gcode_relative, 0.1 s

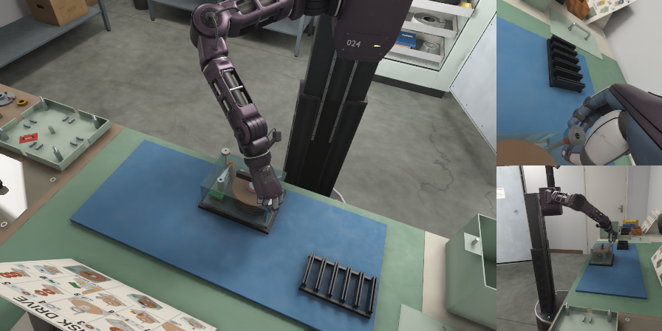R 511 -206 131, 0 -1 -100, 79 61 -1, 18, tips 12 22 104, 20 52 105, 5 53 105, -9 36 47, -18 36 43. Base. Camera 995 -226 799, -67 -6 -74, -14 99 5

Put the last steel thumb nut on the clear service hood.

G91 G1 X0.0 Y0.0 Z0.0 A-0.2 B-0.1 C-0.4 S3.0
